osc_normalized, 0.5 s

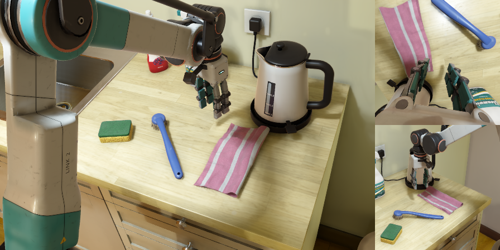R 630 90 1028, 1 0 -100, 23 97 0, 50. Camera -9 -417 1722, 53 51 -68, 61 -78 -11

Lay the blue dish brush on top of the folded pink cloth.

[-0.195, 0.198, -0.063, -0.001, 0.004, 0.570, 0.17]
